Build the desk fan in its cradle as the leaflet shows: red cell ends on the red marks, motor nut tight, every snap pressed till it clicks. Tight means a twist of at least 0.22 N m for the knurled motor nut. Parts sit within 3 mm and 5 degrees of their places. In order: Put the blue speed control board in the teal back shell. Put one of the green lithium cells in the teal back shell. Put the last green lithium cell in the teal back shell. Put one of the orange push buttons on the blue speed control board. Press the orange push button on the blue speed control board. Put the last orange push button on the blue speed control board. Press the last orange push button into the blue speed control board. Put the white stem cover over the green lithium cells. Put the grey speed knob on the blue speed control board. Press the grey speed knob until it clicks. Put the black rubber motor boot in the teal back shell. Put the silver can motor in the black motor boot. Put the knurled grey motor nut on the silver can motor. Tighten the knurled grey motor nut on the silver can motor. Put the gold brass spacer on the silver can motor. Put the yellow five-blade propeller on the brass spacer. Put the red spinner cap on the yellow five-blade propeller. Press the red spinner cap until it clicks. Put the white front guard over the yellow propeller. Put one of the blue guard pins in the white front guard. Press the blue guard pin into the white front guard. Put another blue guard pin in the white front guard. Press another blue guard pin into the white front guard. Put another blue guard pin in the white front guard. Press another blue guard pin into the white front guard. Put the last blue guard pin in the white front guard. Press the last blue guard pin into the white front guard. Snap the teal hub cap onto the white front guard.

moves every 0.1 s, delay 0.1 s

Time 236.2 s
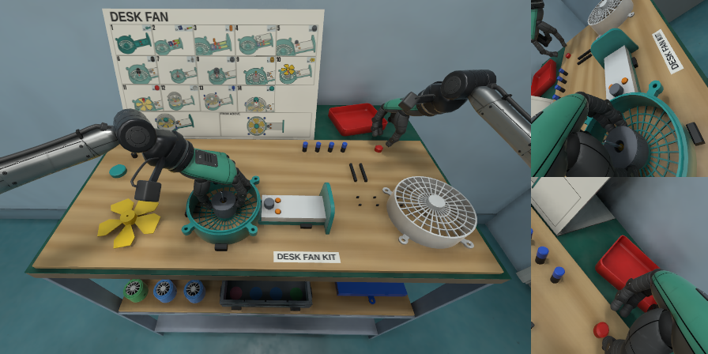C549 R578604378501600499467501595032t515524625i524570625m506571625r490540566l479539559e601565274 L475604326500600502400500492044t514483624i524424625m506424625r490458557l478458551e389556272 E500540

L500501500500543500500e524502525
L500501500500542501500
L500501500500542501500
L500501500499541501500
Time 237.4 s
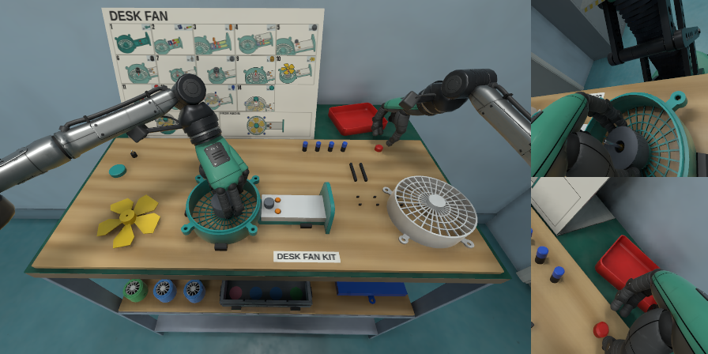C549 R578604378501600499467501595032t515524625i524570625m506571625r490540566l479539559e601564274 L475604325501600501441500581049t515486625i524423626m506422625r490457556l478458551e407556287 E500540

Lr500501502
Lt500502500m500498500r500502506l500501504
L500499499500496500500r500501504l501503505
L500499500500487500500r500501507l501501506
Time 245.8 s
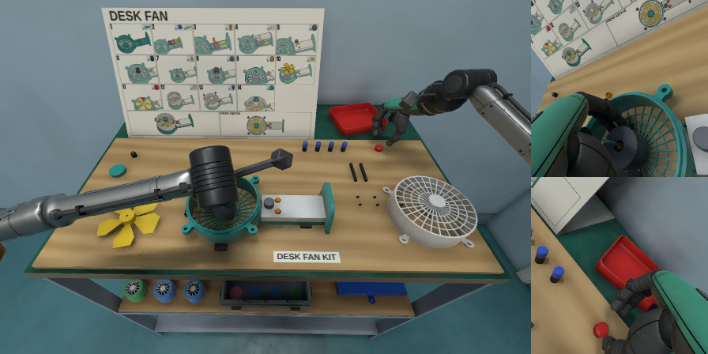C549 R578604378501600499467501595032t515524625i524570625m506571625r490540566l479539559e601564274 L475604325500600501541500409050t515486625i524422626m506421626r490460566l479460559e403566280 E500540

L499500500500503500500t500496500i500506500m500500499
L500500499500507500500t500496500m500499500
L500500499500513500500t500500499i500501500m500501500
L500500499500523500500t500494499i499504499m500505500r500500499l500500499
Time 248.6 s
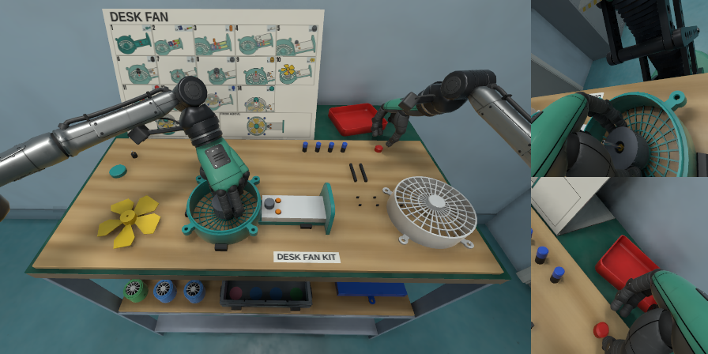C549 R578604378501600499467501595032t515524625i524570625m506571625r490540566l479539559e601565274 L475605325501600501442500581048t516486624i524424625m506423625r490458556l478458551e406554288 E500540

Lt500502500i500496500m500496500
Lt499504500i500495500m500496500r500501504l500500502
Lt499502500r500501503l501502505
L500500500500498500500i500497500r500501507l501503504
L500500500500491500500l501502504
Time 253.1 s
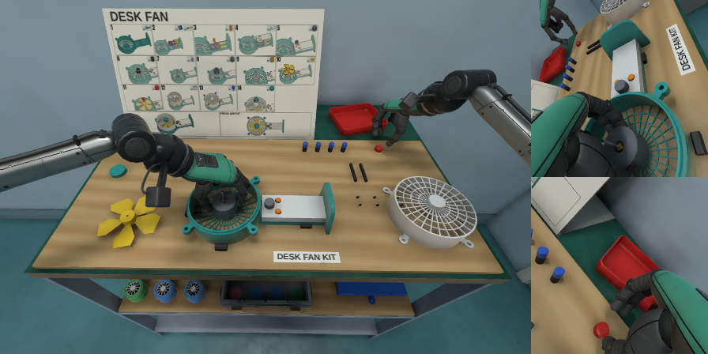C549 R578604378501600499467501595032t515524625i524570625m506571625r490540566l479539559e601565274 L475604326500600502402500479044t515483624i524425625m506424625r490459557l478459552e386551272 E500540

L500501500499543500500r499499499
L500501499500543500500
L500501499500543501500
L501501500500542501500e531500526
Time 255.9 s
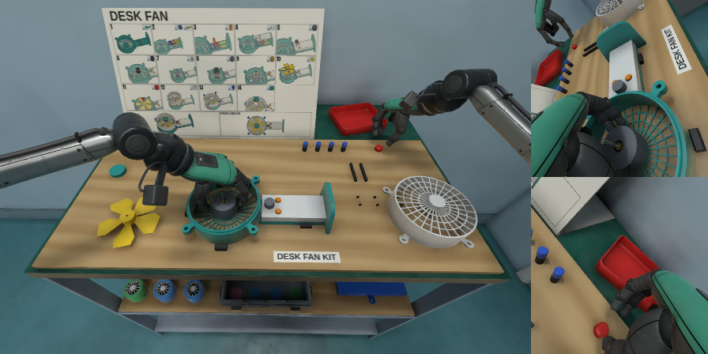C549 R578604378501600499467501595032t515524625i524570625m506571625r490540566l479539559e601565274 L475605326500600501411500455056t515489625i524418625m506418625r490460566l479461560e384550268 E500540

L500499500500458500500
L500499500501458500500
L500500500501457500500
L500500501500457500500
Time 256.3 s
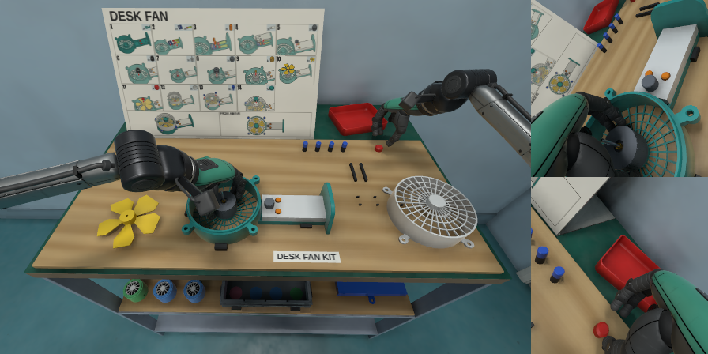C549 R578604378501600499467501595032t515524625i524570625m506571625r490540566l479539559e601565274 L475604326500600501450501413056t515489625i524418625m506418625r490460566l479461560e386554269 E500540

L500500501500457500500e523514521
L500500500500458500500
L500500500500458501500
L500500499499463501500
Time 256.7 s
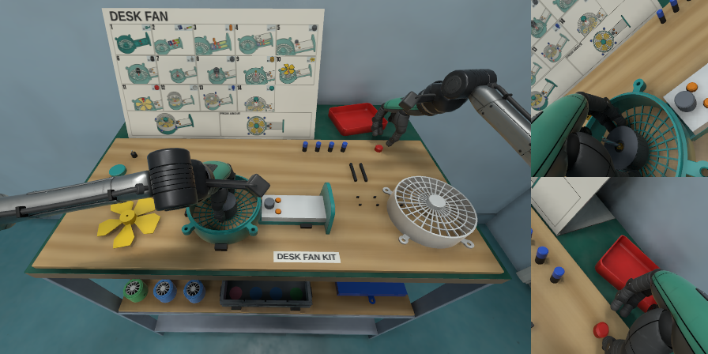C549 R578604378501600499467501595032t515524625i524570625m506571625r490540566l479539559e601565274 L475604326501600501507501400056t515489625i524418625m506418625r490460566l479461560e395560277 E500540

L500500500499471501500i500501500
L500500500499483501500t500495499i500505500m500505500e516504511
hold
L500500499500500501500t500495500i500505500m500505500
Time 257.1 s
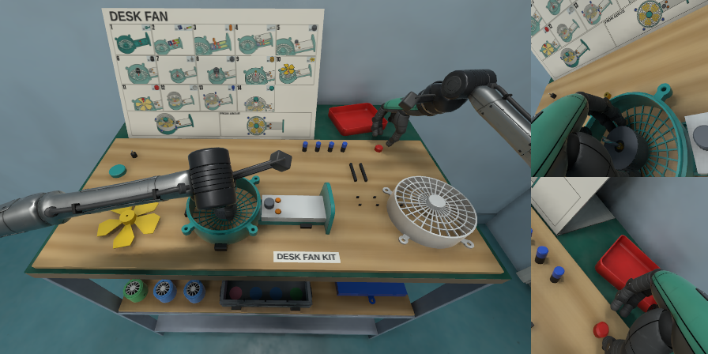C549 R578604378501600499467501595032t515524625i524570625m506571625r490540566l479539559e601565274 L475604326501600501541501409051t515487624i524421625m506420625r490460566l479461560e402563282 E500540

L500500499500502501500t499496500i500505500m500505500
L500500499500507501500t499500500i499500500m501500500
L500500499500514500500t500487498i499506499m500506498r500500498l500500499
L500500499500524500500t502474494i499512498m500512496r500500497l500500497
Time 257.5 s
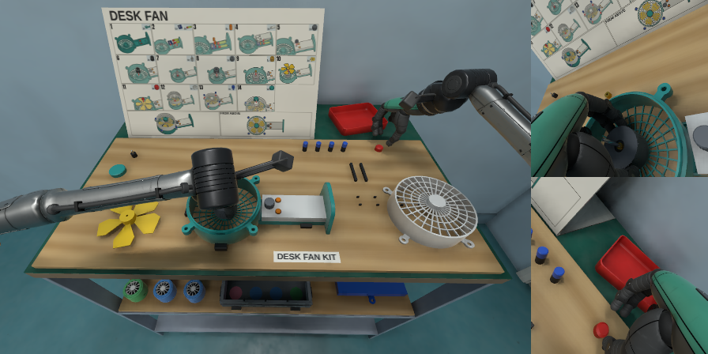C549 R578604378501600499467501595032t515524625i524570625m506571625r490540566l479539559e601564274 L475604325500600501535501406047t515485624i524423625m506422625r490460566l479461560e400562280 E500540

L500500499500534500500t503467491i499517497m500517495l501500497
L500500499500541500500m500516495r500500497
L500500499500544500500t502467490i498518496m500518495r500500497l501499498
L500500499500544500500m499518495l501500498e475481479
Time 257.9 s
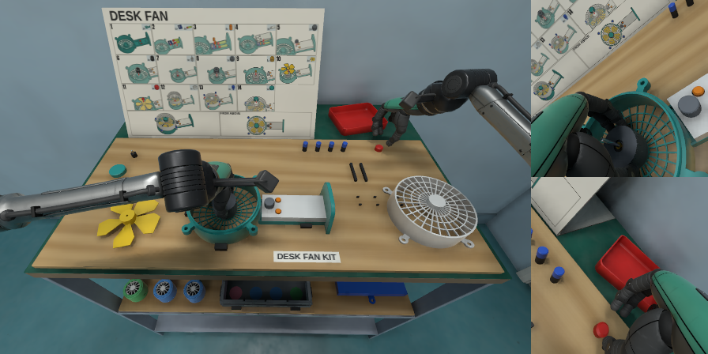C549 R578604378501600499467501595032t515524625i524570625m506571625r490540566l479539559e601565274 L475605326499600501487501401043t516482624i524424625m506423625r490460563l479461556e389557273 E500540

L500500500500544500500r500500497l500500498
L500500500499543500500t503467490l500500498
L499501500499543499500
L500501500500543499500r500499497l500499498
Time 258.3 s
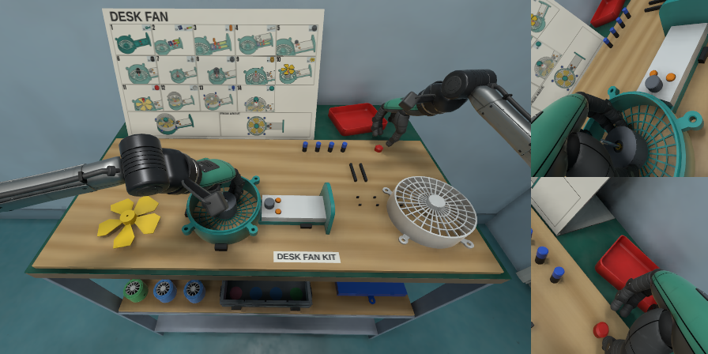C549 R578604378501600499467501595032t515524625i524570625m506571625r490540566l479539559e601565274 L475605326499600501427500431043t515482624i524425625m505424625r490460559l479460553e384551268 E500540

L500501500500544499500
L500501500500544500500
L500501500499544500500t502466490r500499499l500499499
L500501500499544500500
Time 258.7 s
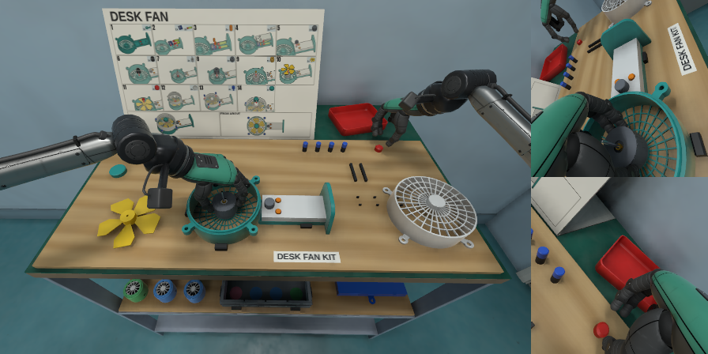C549 R578604378501600499467501595032t515524625i524570625m506571625r490540566l479539559e601565274 L475605326499600502403500478043t516482624i524425625m505424625r490459557l478459552e386550272 E500540

L501501500499544500500
L501501500500544500500m500516495r500499499e525504525
L501501500500544500500
L501501500499538501500
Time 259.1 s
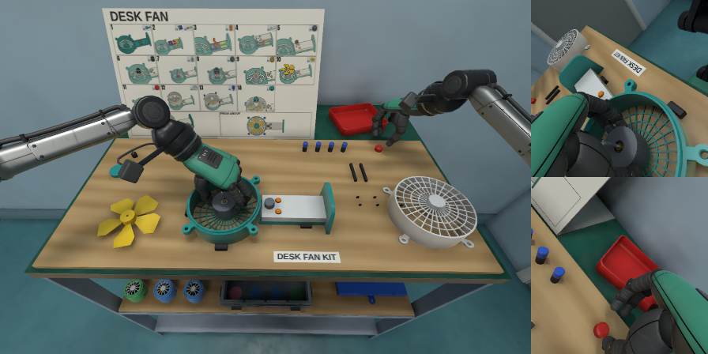C549 R578604378501600499467501595032t515524625i524570625m506571625r490540566l479539559e601565274 L475605326501600502407500537043t517483624i524425625m505425625r490458556l478459551e396552281 E500540

L501500500499529501500
L501500499499518501500
Lt499466490r499499500
hold
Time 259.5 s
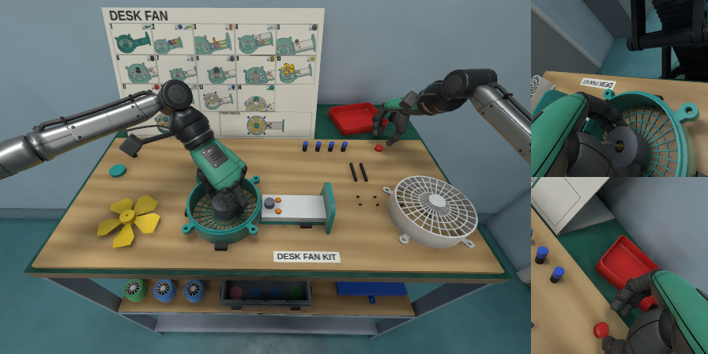C549 R578604378501600499467501595032t515524625i524570625m506571625r490540566l479539559e601564274 L475604325501600501426500567043t518483624i524425625m505425625r490458556l478459551e402553285 E500540

L501500499500501500500
Lt498466490
hold
hold
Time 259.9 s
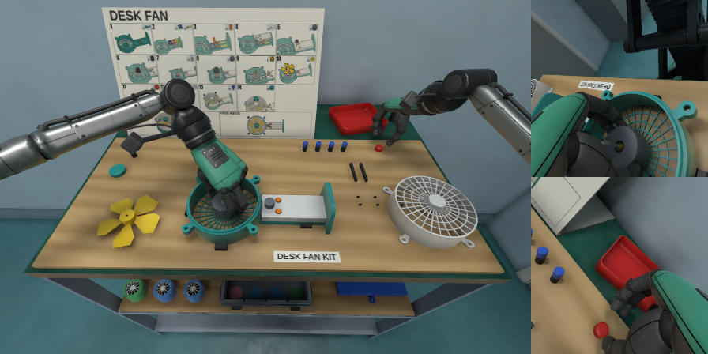C549 R578604378501600499467501595032t515524625i524570625m506571625r490540566l479539559e601564274 L475604325501600501426500568043t518483624i524425625m505425625r490457556l478459551e402553285 E500540

L501501499500504500500t497466490
L501501499500509500500
L501501499499515501500
L501501499499518501500e515497510
L501501499500516501500t496466490i499516497m501515496
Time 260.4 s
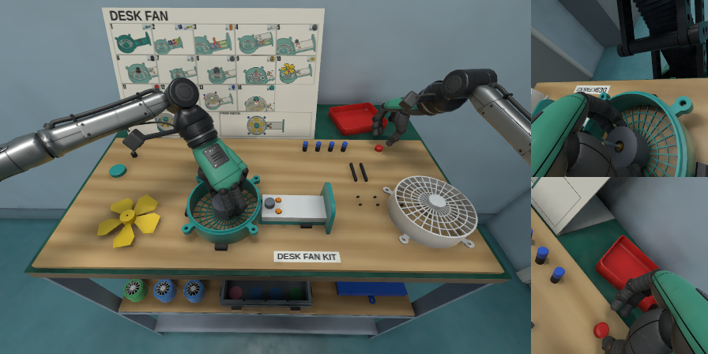C549 R578604378501600499467501595032t515524625i524570625m506571625r490540566l479539559e601564274 L475605325501600501436500577043t518483624i524425625m505425625r490457556l478459551e406552288 E500540

L501501499500512500500
L500501499500507500500
hold
L501501499
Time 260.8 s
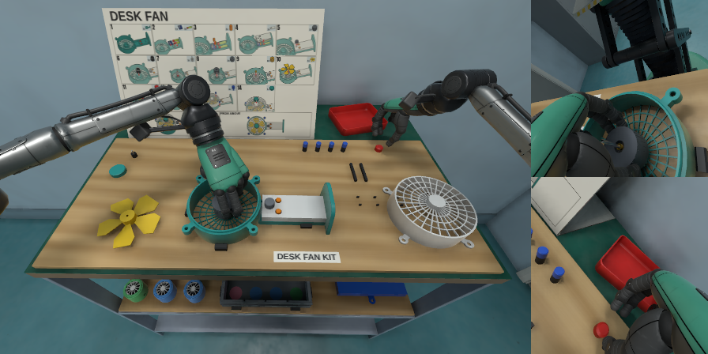C549 R578604378501600499467501595032t515524625i524570625m506571625r490540566l479539559e601565274 L475605325501600501447499585043t517483624i524425625m505425625r490457556l478459551e407552289 E500540

hold
hold
L501501499499502501500
L501501499500504501500
L501501499500508500500
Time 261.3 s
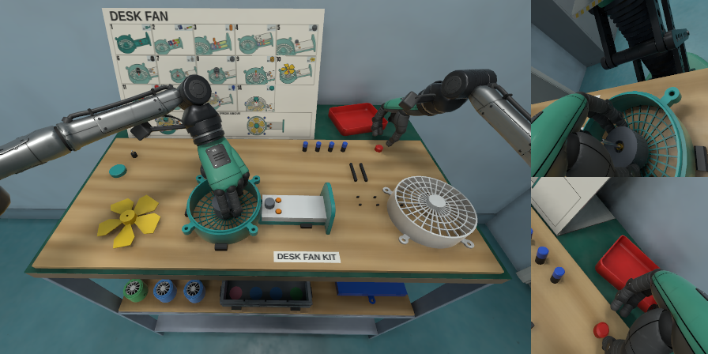C549 R578604378501600499467501595032t515524625i524570625m506571625r490540566l479539559e601565274 L475605325501600501449500586043t517483624i524425625m505425625r490457556l478459551e408552290 E500540

L501501499500512500500t496466489m501516495
L501501499500512500500
L501501499500510501500
hold
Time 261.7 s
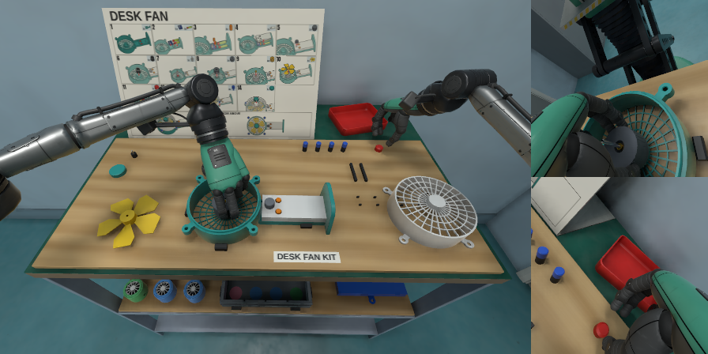C549 R578604378501600499467501595032t515524625i524570625m506571625r490540566l479539559e601565274 L475605325501600501461499592043t517483624i525425625m506425625r490457556l478459551e411552291 E500540

hold
L500501499500502500500t498468491m500515496
Lt497484497i499507499m500507498
Lt499500500i500499500m500500501
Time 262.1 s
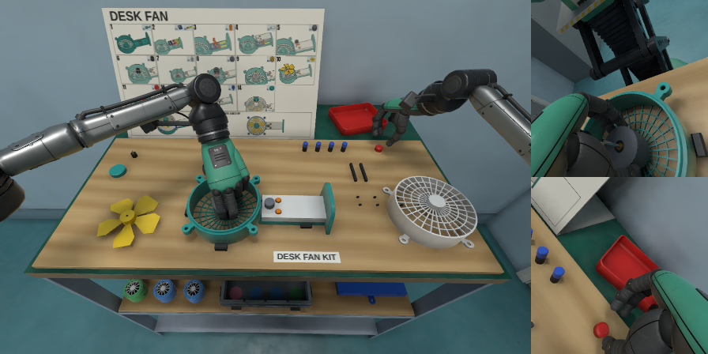C549 R578604378501600499467501595032t515524625i524570625m506571625r490540566l479539559e601565274 L475605325502600501463500593043t518483624i524425625m506425625r490457556l478459551e411552291 E500540

Lt499501500m500499500
L500501499t499501500i500498500m500498500
Lt499501500i500498500m500498500
Lt499502500i500497500m500497500
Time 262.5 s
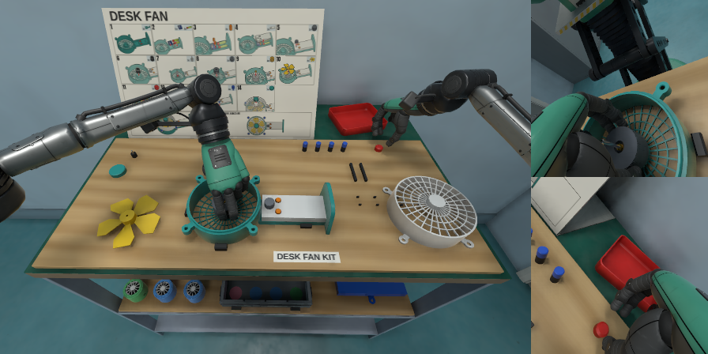C549 R578604378501600499467501595032t515524625i524570625m506571625r490540566l479539559e601565274 L475605325501600501463499593048t517486624i524423625m506422625r490457556l478459551e411552291 E500540

Lt498506500i500495500m500494500r500500503l500501503
Lt498505500m500496500r500502506
Lt498502500i499498500r500501504l501502504
Lt499499500r501503504l501501504
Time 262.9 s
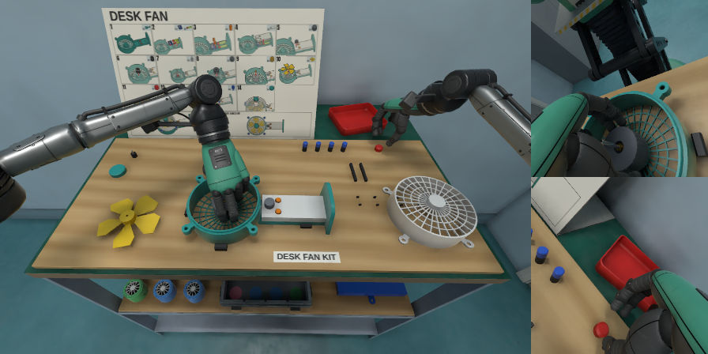C549 R578604378501600499467501595032t515524625i524570625m506571625r490540566l479539559e601565274 L475605325501600501464499593058t515491624i524418625m506418625r490459561l478460554e411552291 E500540

L500495500r501502504l501501504
L500487500l500500504
L500474500t500499500r500500502l500500502
L500462500m500501500r499499502l500500501e498483503
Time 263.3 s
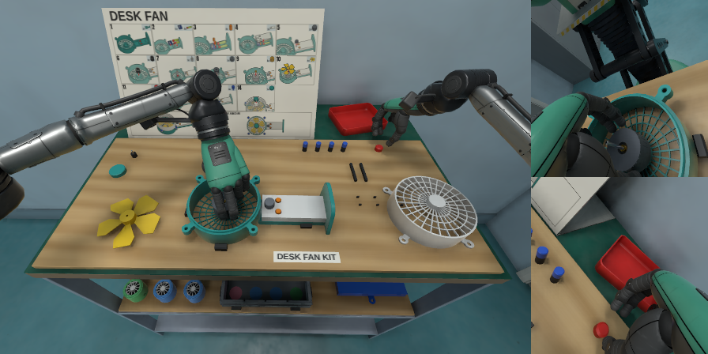C549 R578604378501600499467501595032t515524625i524570625m506571625r490540566l479539559e601565274 L475600325501600501464499593056t515489624i524418625m506418626r491461565l478461559e411550291 E500540

L498459505500493500500t500494500i500506500m500506500e495481502
L493465512500483501500t500488500i500512500m500512500
L489479519499473500500t500488500i500512500m500512500
L487492524500468500500t500489500i500507500m500506500
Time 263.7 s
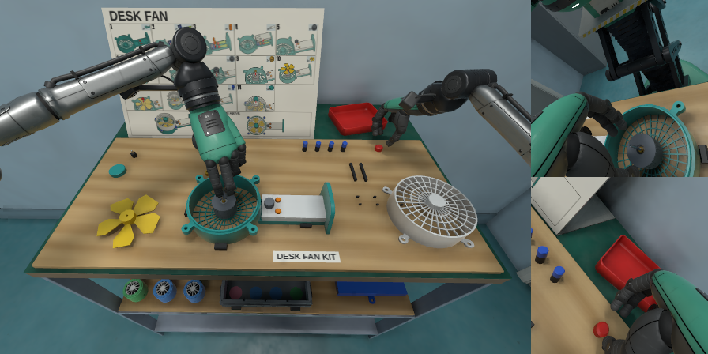C549 R578604378501600499467501595032t515524625i524570625m506571625r490540566l479539559e601564274 L473586329500600501445499584036t515479625i524429625m506428626r490460566l478461559e407544291 E500540

L486503526500465500500t500497500i500505500m500505500
L486508526500465500500t500497500e483501489
L486511526500465499500t500497499m500503499r500500499e483501488
L486513526501465499500t501486497i499506499m500507498r500500497l501500498
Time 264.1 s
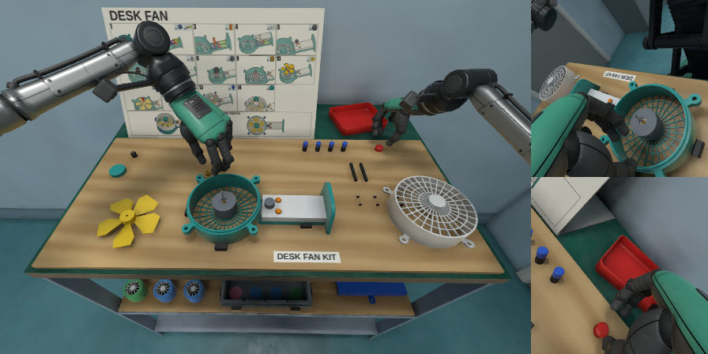C549 R578604378501600499467501595032t515524625i524570625m506571625r490540566l479539559e601564274 L467589340500600500412500548026t515474624i524433625m506433625r490460566l478461559e401545287 E500540

L486515525501465500500t500497499i500501499m500502499r501500500l501500500
L487517525501466500500t500492498i500504499m500504499r500500499l500500499
L488519523501469500500t499506502i501497501m500497501r500500501l500500501
L489521520501472500500r500500501
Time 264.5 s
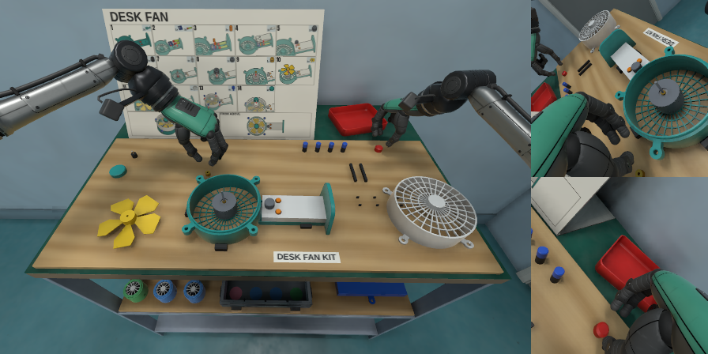C549 R578604378501600499467501595032t515524625i524570625m506571625r490540566l479539559e601565274 L462595350500600501400500503015t515467623i524436625m506437624r490460565l479461559e396548282 E500540

L492522514501480500500r500500501
L496520507501489500500i500499500e497504497
L499514502t500501500e498501498
hold
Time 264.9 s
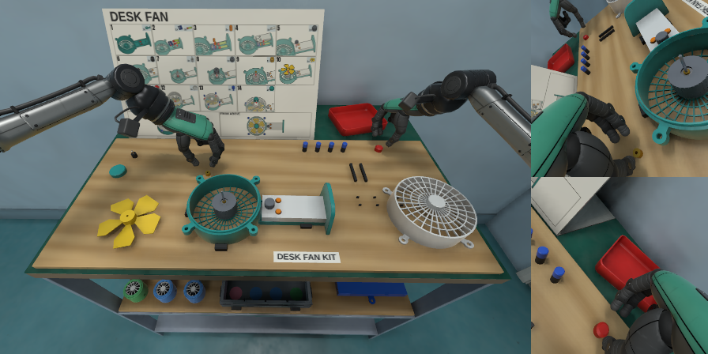C549 R578604378501600499467501595032t515524625i524570625m506571625r490540566l479539559e601565274 L460603354500600501401500483023t515472625i524434625m506434625r490460566l479461559e394549281 E500540

hold
hold
L500500500500500500500
L500502500
L500507500
